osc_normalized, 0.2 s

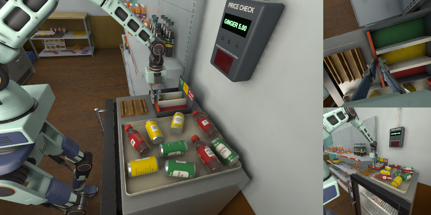R 573 120 44, 1 0 -100, 100 0 1, 10. Base. Camera 421 -515 536, 22 74 -64, 97 -25 5

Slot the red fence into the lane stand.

[0.000, 0.000, 0.000, 0.000, 0.000, 0.000, 0.71, 0.000, 0.000, 0.000]
